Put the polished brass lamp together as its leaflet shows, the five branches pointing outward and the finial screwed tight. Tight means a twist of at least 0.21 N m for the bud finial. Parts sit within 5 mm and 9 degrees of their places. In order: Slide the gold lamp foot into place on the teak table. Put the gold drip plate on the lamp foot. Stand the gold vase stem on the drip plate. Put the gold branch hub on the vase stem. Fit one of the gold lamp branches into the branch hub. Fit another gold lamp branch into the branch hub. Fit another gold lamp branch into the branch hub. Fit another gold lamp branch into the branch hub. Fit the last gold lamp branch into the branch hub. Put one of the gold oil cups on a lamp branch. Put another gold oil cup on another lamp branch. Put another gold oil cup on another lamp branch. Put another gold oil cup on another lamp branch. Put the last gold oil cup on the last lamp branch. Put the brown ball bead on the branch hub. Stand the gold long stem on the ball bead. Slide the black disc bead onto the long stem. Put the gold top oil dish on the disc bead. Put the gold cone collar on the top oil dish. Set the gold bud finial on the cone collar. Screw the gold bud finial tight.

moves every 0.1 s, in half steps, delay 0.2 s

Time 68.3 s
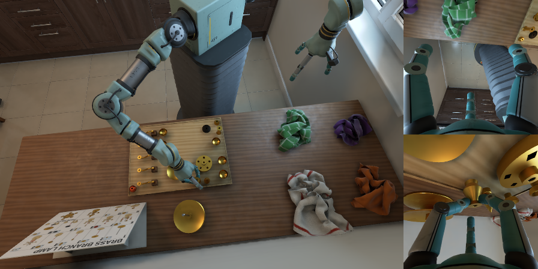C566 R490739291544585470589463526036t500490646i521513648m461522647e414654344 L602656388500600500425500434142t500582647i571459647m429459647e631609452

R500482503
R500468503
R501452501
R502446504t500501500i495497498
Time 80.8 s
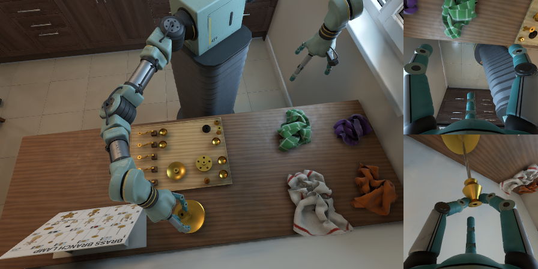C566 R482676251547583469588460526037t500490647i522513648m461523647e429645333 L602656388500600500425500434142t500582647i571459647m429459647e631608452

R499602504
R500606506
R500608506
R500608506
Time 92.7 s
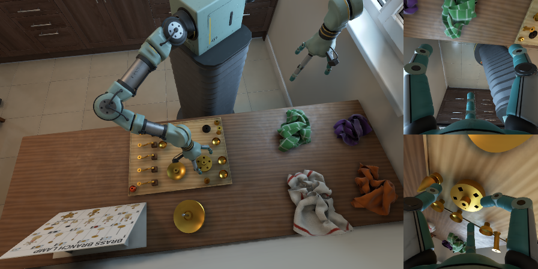C566 R495741317532593483498518598090t500434647i524514633m443533647e416652342 L602656388500600500425500434142t500582647i571459647m429459647e631609452

Re515482487
hold
hold
hold
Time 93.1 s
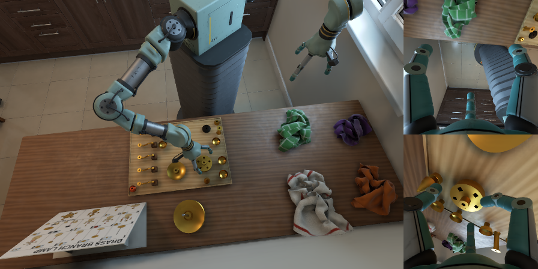C566 R495741317532593483498518598090t500434647i524514633m443533647e417649341 L602656388500600500425500434142t500582647i571459647m429459647e631609452

hold
hold
R499508504
R499520504
R497530503
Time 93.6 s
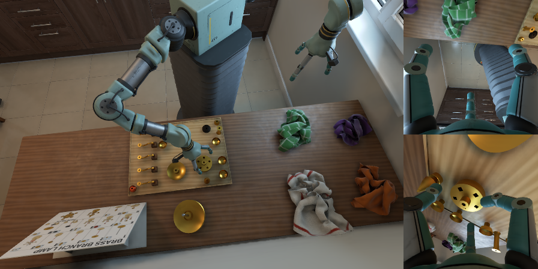C566 R495741317532593483498518598090t500434647i524514633m443533647e417648340 L602656388500600500425500434142t500582647i571459647m429459647e631608452

R500534503
R501532501
R506524500
R504514501
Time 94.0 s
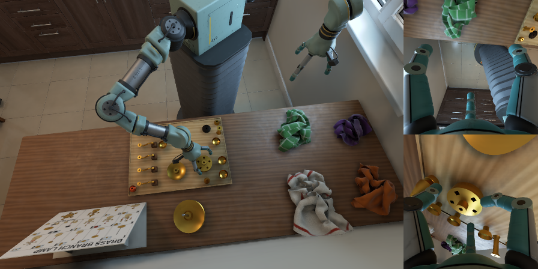C566 R495746317532593484498518598090t500434647i524514633m443533647e419651339 L602656388500600500425500434142t500582647i571459647m429459647e631608452

hold
hold
hold
Rt500511500i496498500m503498500
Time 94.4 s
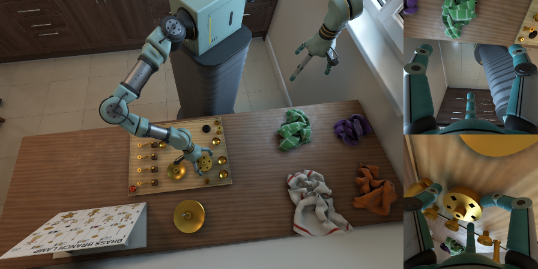C566 R495749317532593484498518598090t500434647i524514633m443533647e420652339 L602656388500600500425500434142t500582647i571459647m429459647e631608452

Rt500512500i495498500
Rt500510500i495498500m503498500
Rt500506500i500500499m504498500
Rt500501500
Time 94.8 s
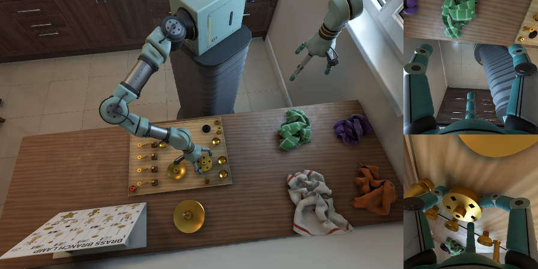C566 R495749317532593484498518598079t500445647i522513633m446531647e420652339 L602656388500600500425500434142t500582647i571459647m429459647e631608452

Rm504498500
Rm504498500
Rm504498500
Rm504498500
R500498503m504498500
Rt500501500m500499500
Rt500511499i492496496m512493499
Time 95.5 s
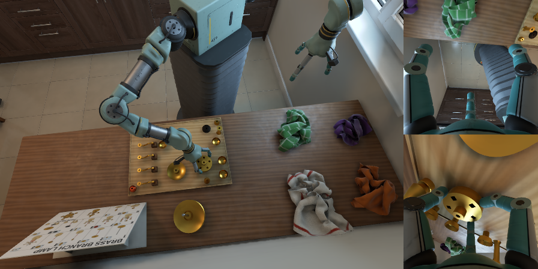C566 R495749317532593483498518598074t500446647i523513632m453528647e420652339 L602656388500600500425500434142t500582647i571459647m429459647e631609452

Rt500521497i485491491m524486496
Rt500528495i480488486m533481492
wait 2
R502486504
R502474504
R502464504
R501454501
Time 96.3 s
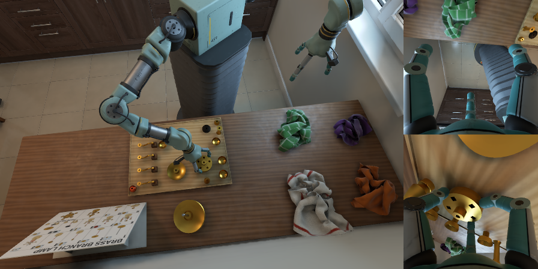C566 R495748317532593484498517598071t500448646i522513632m455528647e420652339 L602656388500600500425500434142t500582647i571459647m429459647e631609452

R500446503
R500432503
R499414501m530479492
R500396497500500500500
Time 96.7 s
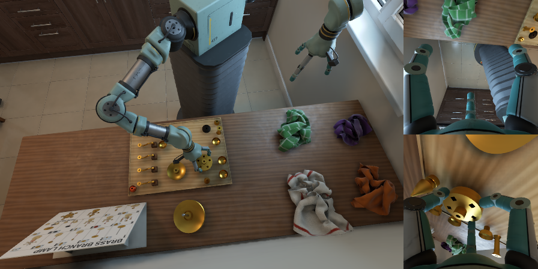C566 R495742317531594484498518598071t500448646i522512632m455529647e418649340 L602656388500600500425500434142t500582647i571459647m429459647e631608452

R499382483500502500500
R497370465500506500500
R494366444499510499500
R492366428499512499500
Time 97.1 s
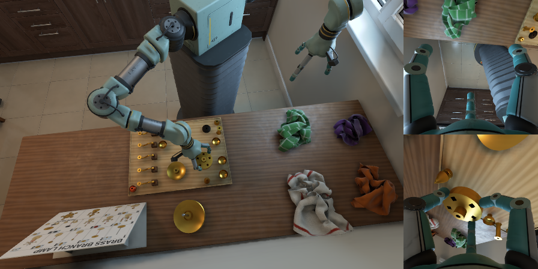C566 R495725314531594484499517598071t500448646i522512632m455529647e414644342 L602656388500600500425500434142t500582647i571459647m429459647e631608452

R492368417499514499500
R491368414499514499500
R493370413499514499500i480490486m529478492
R491370414499514499500e531474477 Le498500496
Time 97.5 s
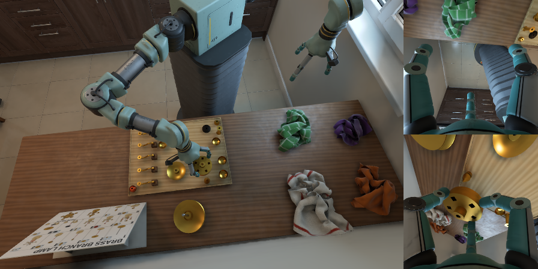C566 R493705301529594481506518598071t500448646i522512632m455529647e413640343 L602656388500600500425500434142t500582647i571459647m429459647e631608452

R491370414499514499500e538472473
R491370414499516499500e542470471
R490374413499516499500e549468469
R490382410499516499500e559468465
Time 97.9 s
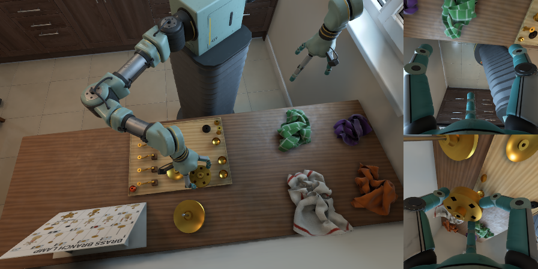C566 R492686286528594479514517597071t500448646i522513632m455528647e418636339 L602656388500600500425500434142t500582647i571459647m429459647e631608452

R487406402499514499500e563470466
R485432397499514499500e569472465
R484462402499512499500e571478467
R485484416497510500500e564484471
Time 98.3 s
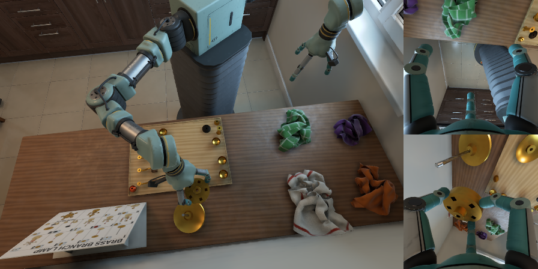C566 R490671270526594477522517596071t500448646i522513632m455528647e427631334 L602656388500600500425500434142t500582647i571459647m429459647e631608452

R487496437496508499500
R491498457496506499500
R493496478
hold
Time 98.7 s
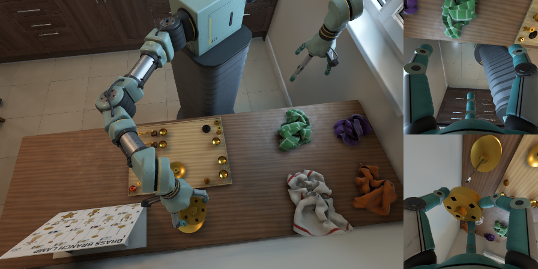C566 R488670257525594476527517595071t500448646i522513632m455528647e435629330 L602656388500600500425500434142t500582647i571459647m429459647e631608452

hold
hold
hold
hold
Ri480490487m529477492
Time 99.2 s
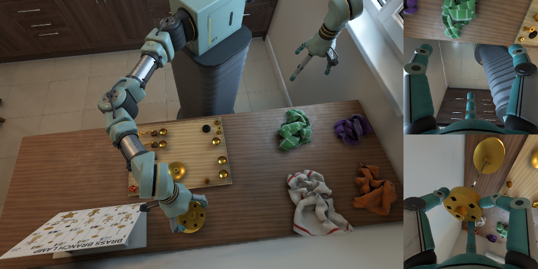C566 R488671255525594475528517595071t500448646i522513632m454528647e436629330 L602656388500600500425500434142t500582647i571459647m429459647e631608452

R500488506
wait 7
R489490509497500497500
R475492510
R458494511496500496500
R448496510
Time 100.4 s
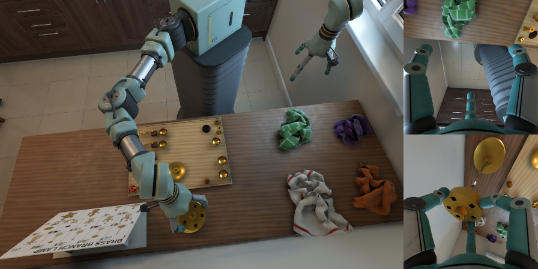C566 R487671255525593475528518594071t500448646i522513632m454528647e435629330 L603656388500600500425500434142t500582647i571459647m429459647e631608452

R457502509
R471508509
R488512508499500499500
R496514507
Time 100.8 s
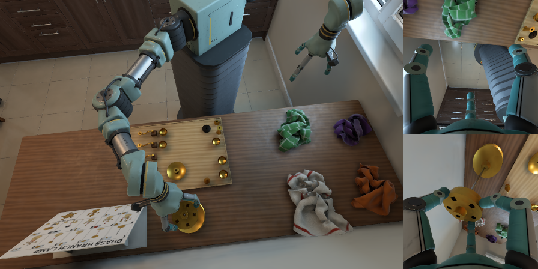C566 R480672256526593474528518594071t500448646i522513632m454528647e429631333 L602656388500600500425500434142t500582647i571459647m429459647e631608452

R500514506
R499514507
R497516506
R497516506
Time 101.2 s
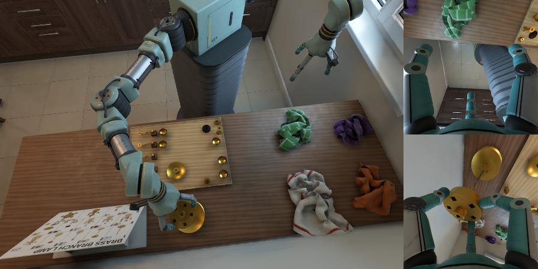C566 R479676256526593474528519594071t500448646i522513632m454528647e428632333 L603656388500600500425500434142t500582647i571459647m429459647e631608452

R499514504
R500510506
hold
R500496506
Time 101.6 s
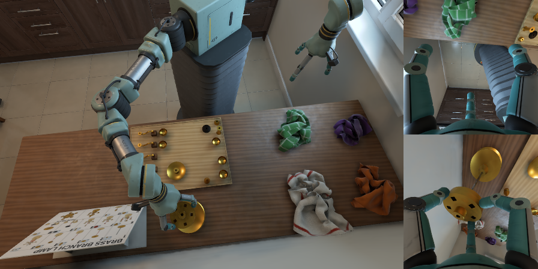C566 R479680256526593474528518594071t500448646i522513632m454528647e428634333 L602656388500600500425500434142t500582647i571459647m429459647e631608452

hold
Rt501525496i480491488
hold
hold
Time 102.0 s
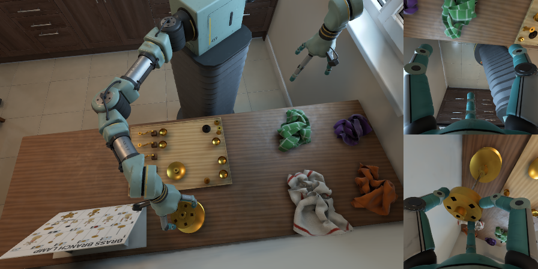C566 R479681256526593474528518594071t500448646i522513632m454528647e428634333 L602656388500600500425500434142t500582647i571459647m429459647e631608452

R500502506
R500518506
R499544507
R499564507
R499584507
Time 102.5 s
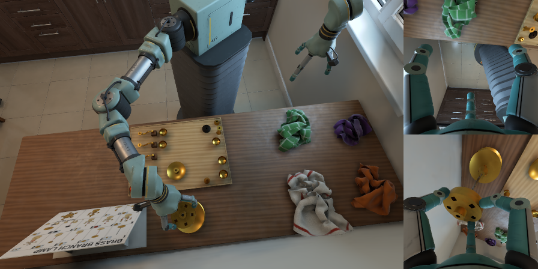C566 R479685256526593474528518594071t500448646i522513632m454528647e428635333 L602656388500600500425500434142t500582647i571459647m429459647e631608452

R500598506
R500606506
R500608506
R500600506
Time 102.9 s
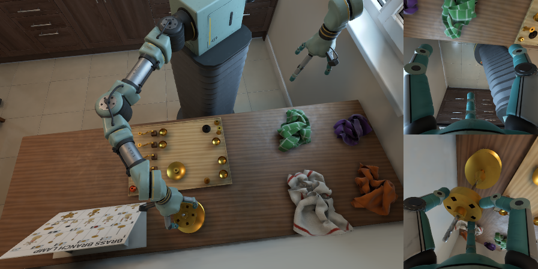C566 R479701256526593474528518594071t500448646i522513632m454528647e428641333 L602656388500600500425500434142t500582647i571459647m429459647e631608452

R500586506
R500564506
R500544506
R500526506
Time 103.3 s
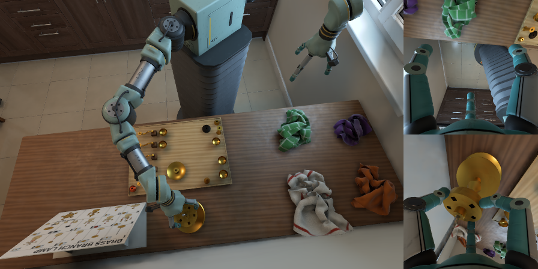C566 R479718256526593474528518594071t500448646i522513632m454528647e430647333 L602656388500600500425500434142t500582647i571459647m429459647e631608452

R500516506
hold
hold
hold
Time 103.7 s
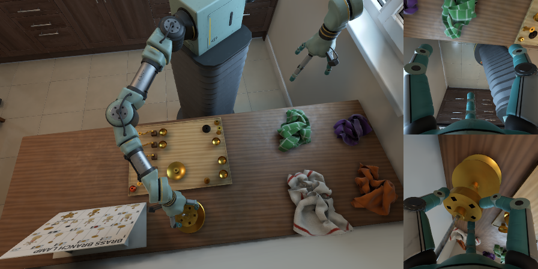C566 R479723256526593474528518594071t500448646i522513632m454528647e431650333 L602656388500600500425500434142t500582647i571459647m429459647e631608452

hold
Rt500486499i499500500m489506499
Rt500480498m485508498
R499490504t500479497m485509498
R499502504t500487499i500499500
Rt500501501m500501501
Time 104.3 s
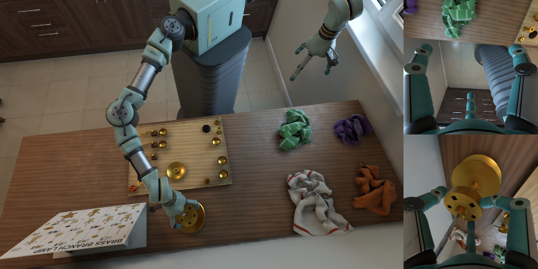C566 R479722256527593473528519594088t500434645i522514633m444533646e431649333 L602656388500600500425500434142t500582647i571459647m429459647e631608452

Rt500507502m504498502
hold
Rt500504501i499500500m503498501
hold
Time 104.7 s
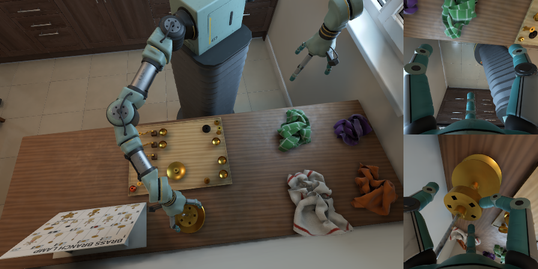C566 R479723256527593473528519594092t500432646i522513633m442535647e431650333 L602656388500600500425500434142t500582647i571459647m429459647e631608452

Rm501499500
Rt500501500
hold
hold
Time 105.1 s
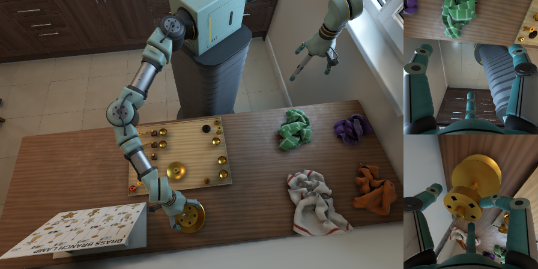C566 R479723256527593473528519594087t500435647i521513633m444534647e431650333 L602656388500600500425500434142t500582647i571459647m429459647e631608452

hold
R499486507t500510500i500499500m502498500
R493476510t500518500m509494500
R485462519t500517500
R474454528t500512499m509494500
R458446546t500511493m509494500
R442444561t500512489m510494499
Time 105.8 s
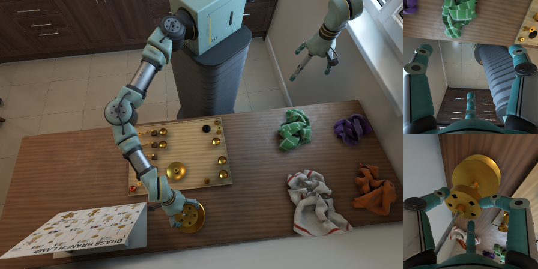C566 R478720257527593473528519594069t500453647i522512633m452528647e427647334 L603656388500600500425500434142t500582647i571459647m429459647e631608452

R426444582t500512488m510494495
R417450595503498500500t500510492m510494490
R418466612504494498500m511494487
R425484624507488498500t500504499m510494491
